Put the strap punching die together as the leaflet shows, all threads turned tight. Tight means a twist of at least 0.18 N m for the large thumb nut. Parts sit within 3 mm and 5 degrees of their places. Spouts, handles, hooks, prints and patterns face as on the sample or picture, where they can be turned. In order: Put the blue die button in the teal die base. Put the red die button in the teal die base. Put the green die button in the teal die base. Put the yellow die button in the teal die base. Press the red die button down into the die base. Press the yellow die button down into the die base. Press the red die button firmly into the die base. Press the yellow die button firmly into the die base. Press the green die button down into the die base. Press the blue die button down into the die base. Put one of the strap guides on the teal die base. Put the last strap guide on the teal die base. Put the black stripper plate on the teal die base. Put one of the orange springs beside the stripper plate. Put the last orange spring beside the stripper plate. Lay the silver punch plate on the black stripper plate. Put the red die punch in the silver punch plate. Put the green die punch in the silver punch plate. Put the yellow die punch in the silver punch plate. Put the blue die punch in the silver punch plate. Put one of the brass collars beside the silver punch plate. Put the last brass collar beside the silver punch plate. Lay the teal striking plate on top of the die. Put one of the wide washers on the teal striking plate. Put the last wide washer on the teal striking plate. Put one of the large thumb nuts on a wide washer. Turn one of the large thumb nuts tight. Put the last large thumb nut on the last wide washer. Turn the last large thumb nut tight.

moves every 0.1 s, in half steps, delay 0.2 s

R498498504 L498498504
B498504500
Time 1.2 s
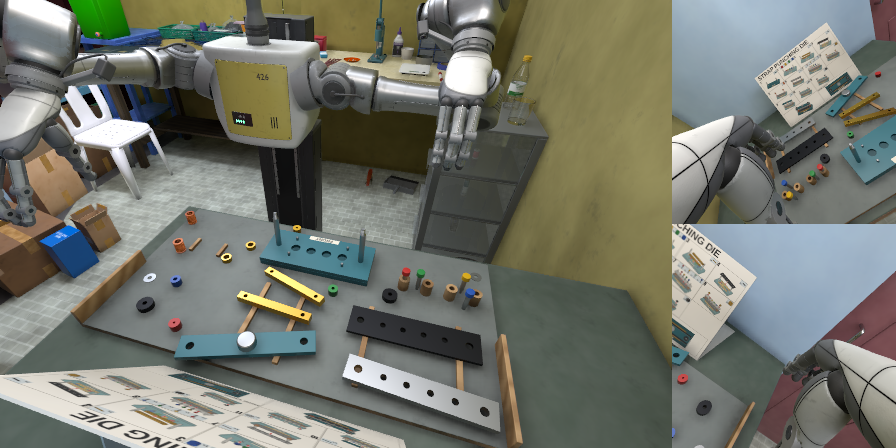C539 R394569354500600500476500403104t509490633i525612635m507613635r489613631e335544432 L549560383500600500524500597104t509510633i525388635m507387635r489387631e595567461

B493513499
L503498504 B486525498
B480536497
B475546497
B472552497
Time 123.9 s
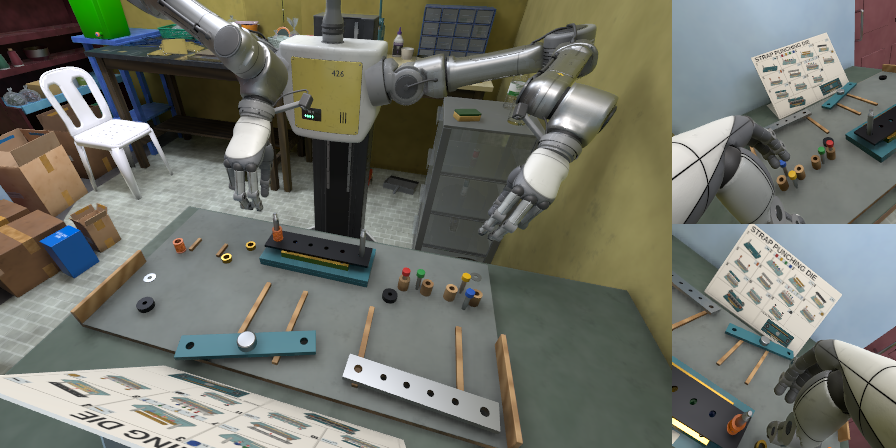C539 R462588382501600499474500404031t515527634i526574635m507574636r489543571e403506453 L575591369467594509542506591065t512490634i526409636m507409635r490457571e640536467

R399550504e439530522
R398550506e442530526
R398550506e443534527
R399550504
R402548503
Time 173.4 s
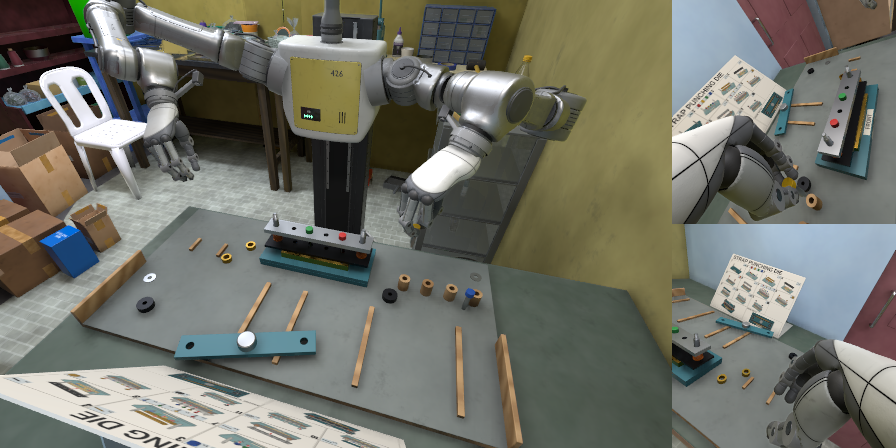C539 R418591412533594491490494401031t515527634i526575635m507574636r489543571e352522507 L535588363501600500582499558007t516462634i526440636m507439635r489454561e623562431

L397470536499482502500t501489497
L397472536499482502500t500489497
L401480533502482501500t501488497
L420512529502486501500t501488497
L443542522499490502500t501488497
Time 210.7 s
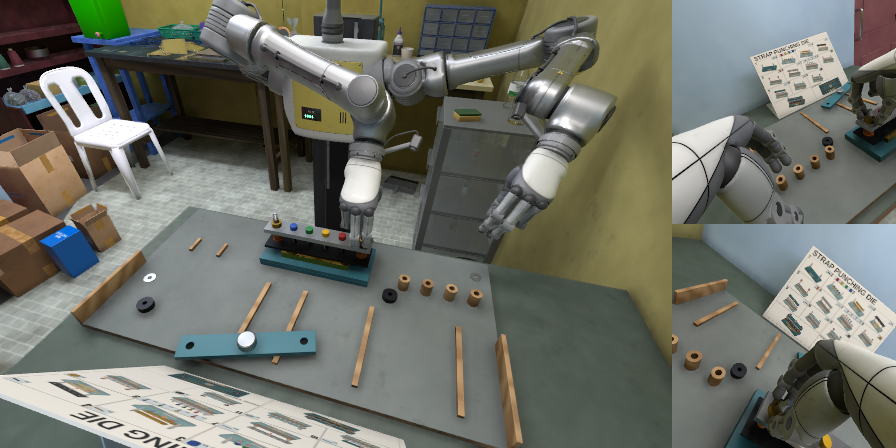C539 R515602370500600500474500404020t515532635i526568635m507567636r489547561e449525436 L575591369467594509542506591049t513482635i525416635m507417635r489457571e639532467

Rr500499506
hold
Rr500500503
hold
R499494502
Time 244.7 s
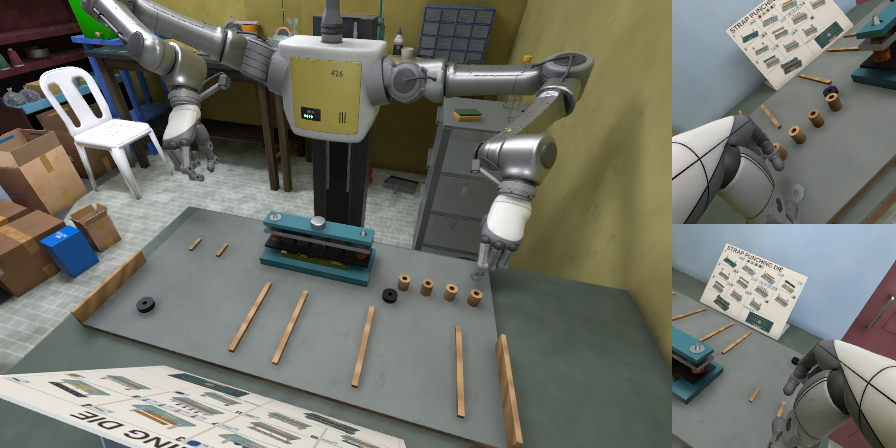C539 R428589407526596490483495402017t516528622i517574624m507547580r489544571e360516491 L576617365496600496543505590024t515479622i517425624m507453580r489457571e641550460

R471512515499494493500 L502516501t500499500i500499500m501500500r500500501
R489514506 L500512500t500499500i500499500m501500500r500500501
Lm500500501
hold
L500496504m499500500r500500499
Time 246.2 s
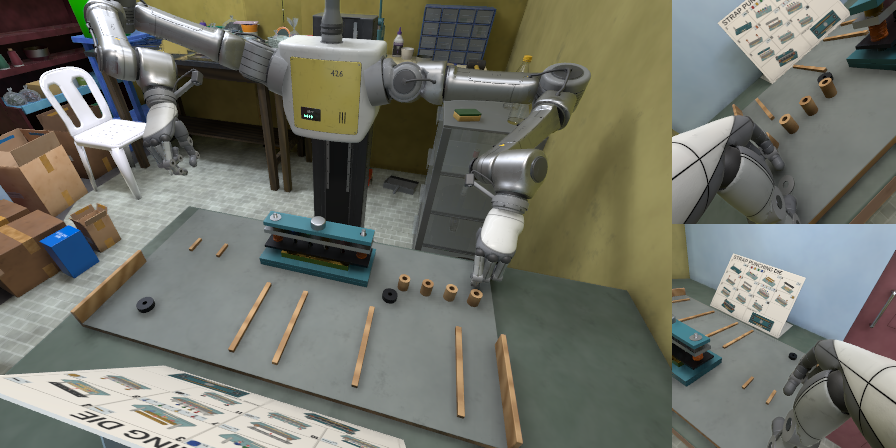C539 R418590412533594491490494401017t516528622i517574624m507547580r489544571e352522508 L576625365498600495543505590019t516474622i517425623m506453580r489457571e641556459

Lt500497500i500503500
Lt501495500i501505500
hold
Lt501495500i501505500
Lt501496500i500505500
Lt501496500i500505500
Lt501496500i500505500
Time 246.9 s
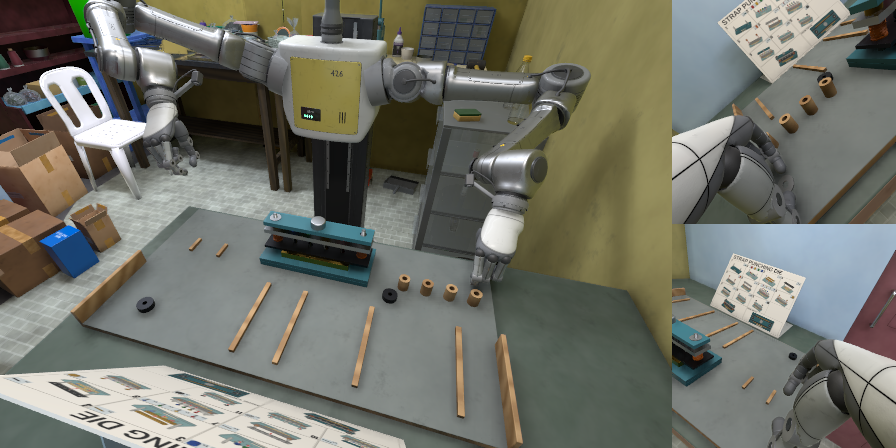C539 R418590412533594491490494401017t516528622i517574624m507547580r489544571e352522507 L576625365498600495543505590012t516470622i518430624m506453580r489457571e641556459

Lt500496500i500505500
Lt501496500i501505500
Lt500498500i500502499
Lt500495498i501505497m500500498r500500498
Lt500493497i501508495m500500496r500500497
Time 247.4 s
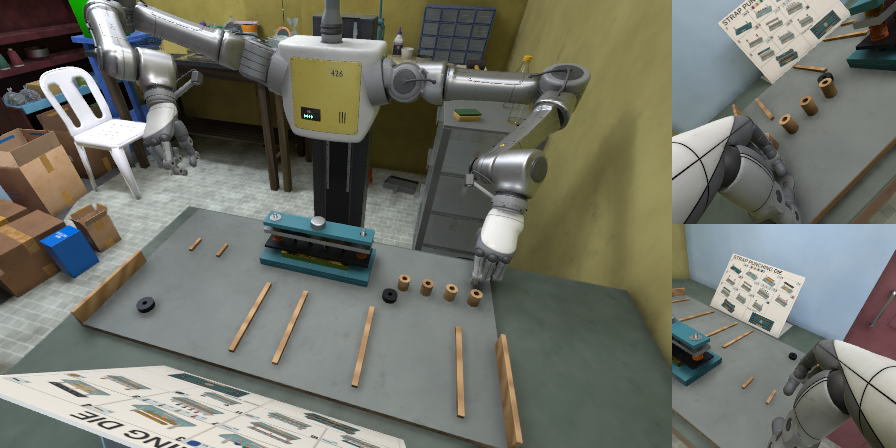C539 R418590412533594491490494401017t516528622i517574624m507547580r489544571e352522508 L576625364498600495543506590007t517466623i519434625m506453580r489457571e641556459

L500496504t500493498r500500497
L501490503t500492498i501509496m500500497r500500497
L499484502t501492498m500500497r500500497
L499480502t501492497m500500497r500500497
L495476502
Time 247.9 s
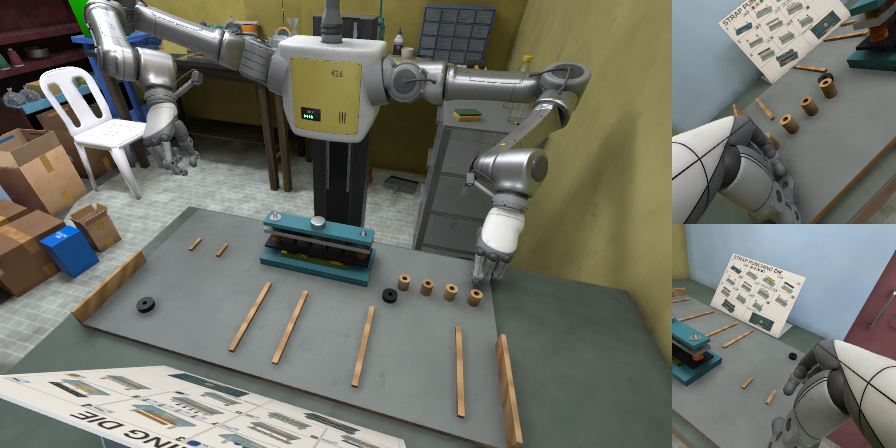C539 R418590412533594491490494401017t516528622i517574624m507547580r489544571e352522508 L576624365498600495543505590007t517467622i518434624m507453576r489457568e641556459

L488468503t501491497m500500497r500499497
L466462506500504500500
L439460509500508500500t501492498m500500497r500499497
L416460509500510500500m500500497r500499498
L406460512500512500500
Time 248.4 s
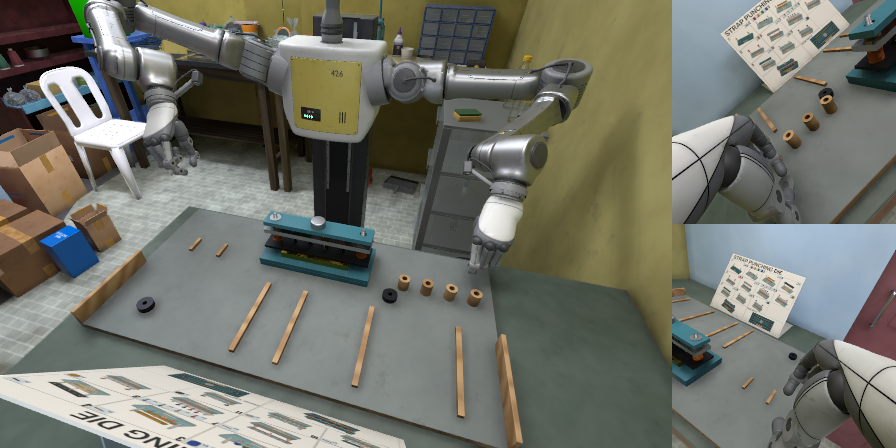C539 R418590412533594491490494401017t516528622i517574624m507547580r489544571e352522508 L571616365498600495544505589007t517467622i518434624m507453571r489456563e640553458

L405460511500512500500t501491497m500499498r500499499
L404458513500512500500
L406458513500512500500
L406458513500512500500
L405458511499512502500
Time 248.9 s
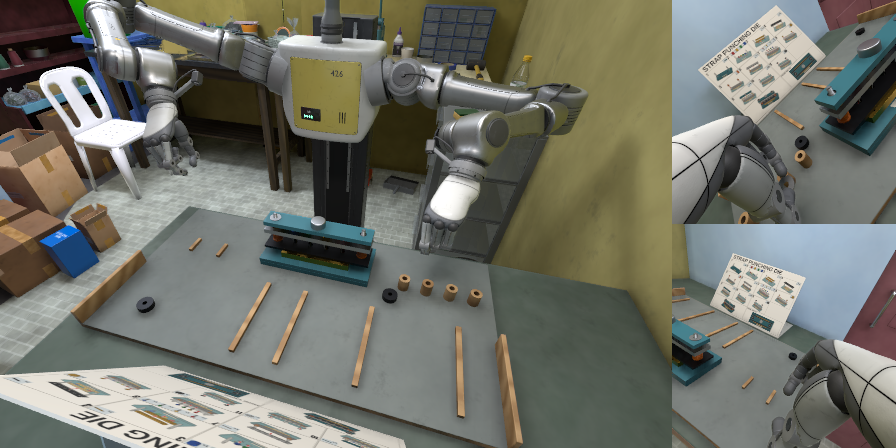C539 R418590412533594491490494401017t516528622i517574624m507547580r489544571e352522508 L546606367498600495554505584007t517467623i518434624m507452568r489454561e634563445

L405458511499512502500
L411462511500512500500
L422466510500510500500
L443480509499508502500
L467500505
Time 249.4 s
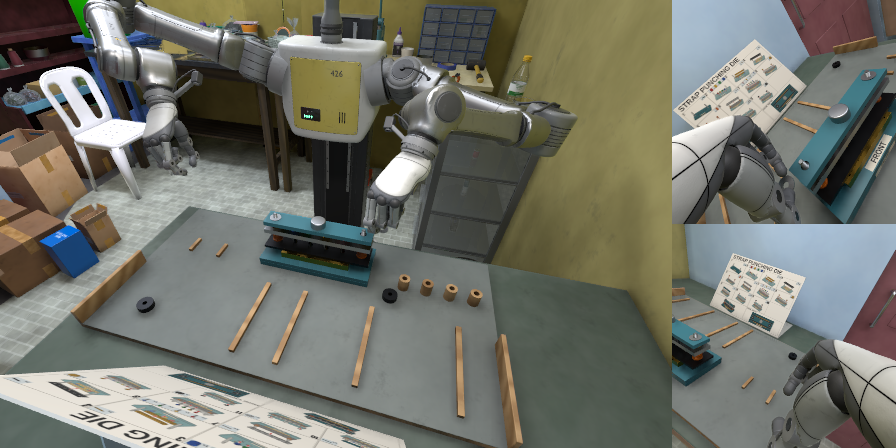C539 R418590412533594491490494401017t516528622i517574624m507547580r489544571e352522508 L522596369497600496562505578007t517467623i518434624m507452568r489454561e620569427

L488510503
L496508503t501491497i502508497m500499500r500499499
hold
hold
hold
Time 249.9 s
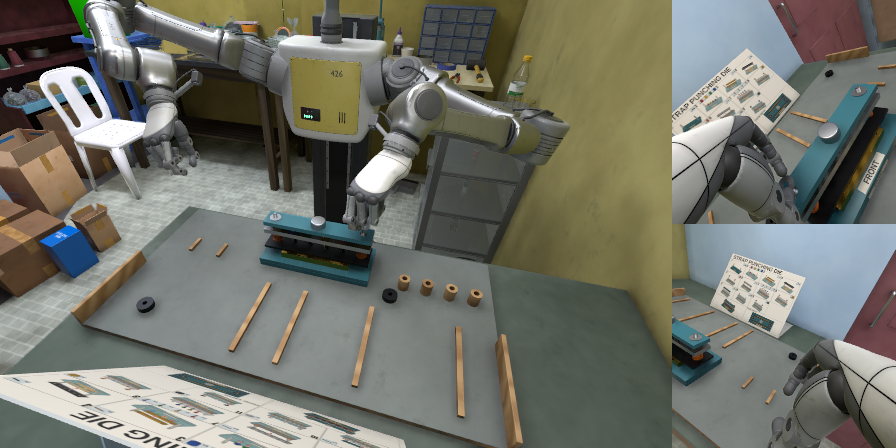C539 R418590412533594491490494401017t516528622i517574624m507547580r489544571e352522508 L515596370496600495564506576008t517466623i519434624m507452568r489454560e614571422

hold
hold
L504498500
hold
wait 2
L499502502
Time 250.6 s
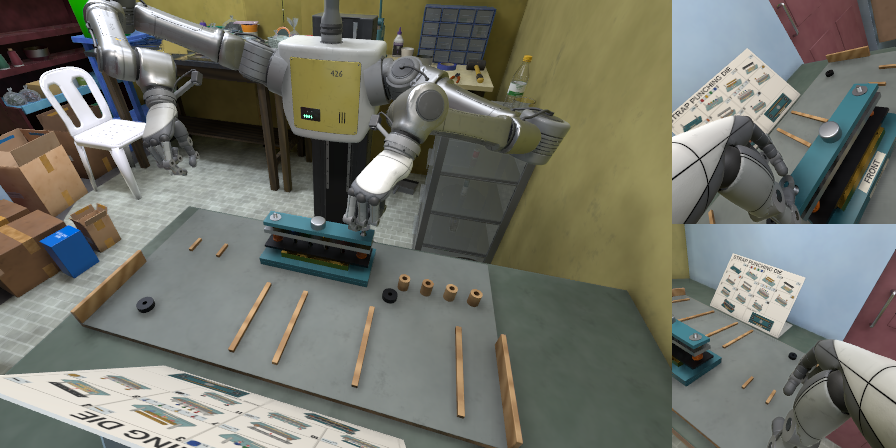C539 R418590412533594491490494401017t516528622i517574624m507547580r489544571e352522508 L515596370496600495564506576008t517466622i519434624m507451568r489453560e614571422

L499504502e498498499
L502504501
L502502501
hold
R501498503
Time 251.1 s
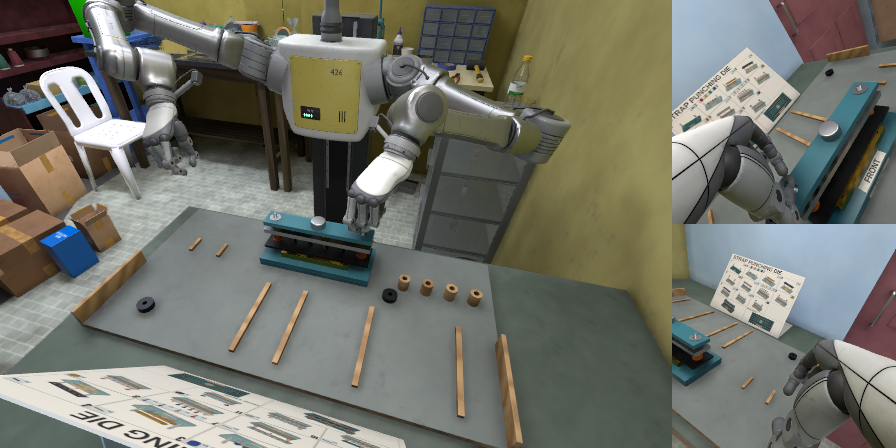C539 R418590412533594491490494401017t516528622i517574624m507547580r489544571e352521507 L515597370496600495564506576008t517466622i519434624m507451568r489453560e614571423

hold
hold
hold
L500498504
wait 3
L500500500
L500502500
L501502503
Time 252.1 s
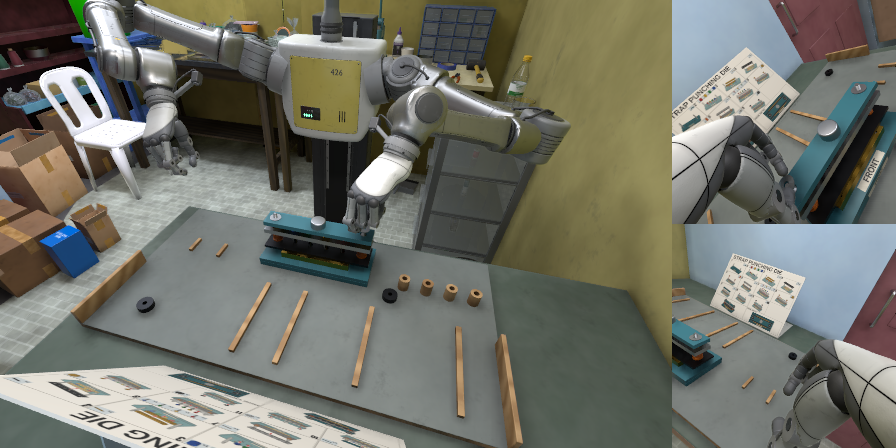C539 R418590412533594491490494401017t516528622i517574624m507547580r489544571e352521507 L515597370496600495564506576008t517466622i519434624m507451568r489453560e614571423

L501502503
L501504503
L501506503
L501506503
L501506503
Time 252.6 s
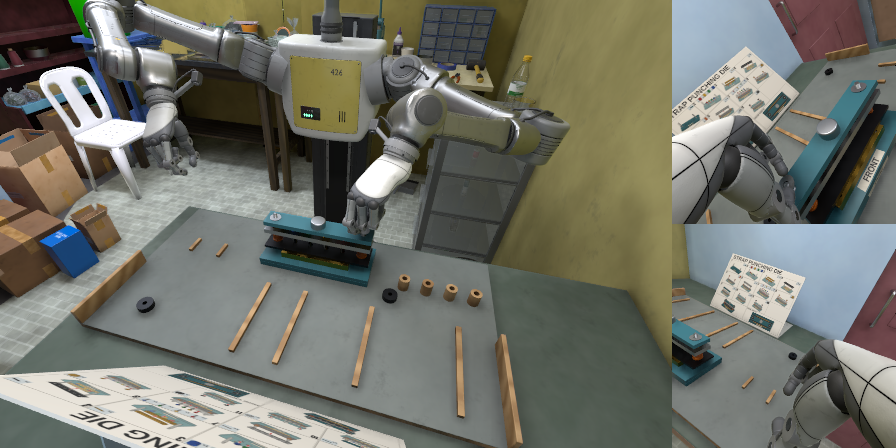C539 R418590412533594491490494401017t516528622i517574624m507547580r489544571e352521507 L515598370496600495564506576008t517466622i519434624m507451568r489453560e614572423

L501504503t502491497i500507497
L501502503
hold
L500500500
hold
